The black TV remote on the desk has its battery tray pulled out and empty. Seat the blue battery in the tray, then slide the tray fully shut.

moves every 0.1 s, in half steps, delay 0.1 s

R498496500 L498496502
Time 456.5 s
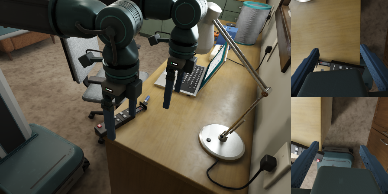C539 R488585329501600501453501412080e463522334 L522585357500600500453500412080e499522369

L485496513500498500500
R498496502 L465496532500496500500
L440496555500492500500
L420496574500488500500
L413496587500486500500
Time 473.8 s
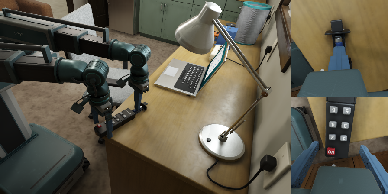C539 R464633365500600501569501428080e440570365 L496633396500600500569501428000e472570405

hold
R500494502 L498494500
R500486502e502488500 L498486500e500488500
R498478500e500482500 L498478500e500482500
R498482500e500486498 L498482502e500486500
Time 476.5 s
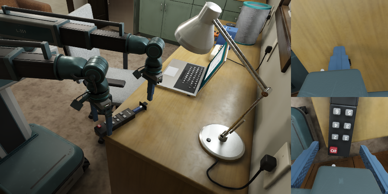C539 R464632366500600501570501429080e439570366 L510633409500600500570500429000e485570415

R498510500
R498500500
hold
hold
hold
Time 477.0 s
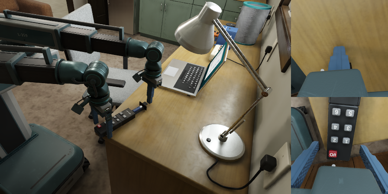C539 R464635366500600501570501429080e439572366 L510635409500600500570500429000e485572415

R498498500500500500460
R498498500500500500460
R498498500500500500460
R498498500500500500463
hold
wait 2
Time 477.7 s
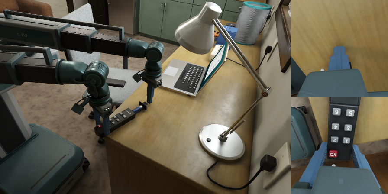C539 R464635366500600501570501429046e439572366 L510635409500600500570500429000e485572415

hold
L496498497
R498498500500500500490 L491498494
L484498487
L479498482
L476498477
L472498476
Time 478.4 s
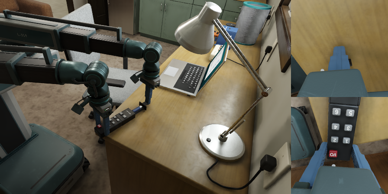C539 R464635366500600501570501429046e439572366 L507635407500600500570500429000e481572412

L473498474
L473498474
L474498476
L478498479
L481498482
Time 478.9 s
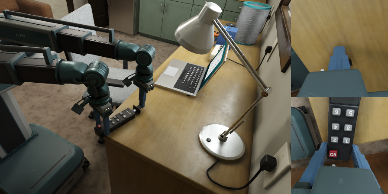C539 R464635366500600501570501429045e439572366 L500635400500600500570500429000e475572407

L483498484
L486498487
L488498489
L492498490
L493498493
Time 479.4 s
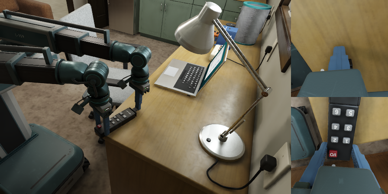C539 R464635366500600501570501429045e439572366 L497635397500600500570500429000e472572405

L495498495
hold
R500498502
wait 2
L500498500
R500498502500500500535 L505498505500500500540
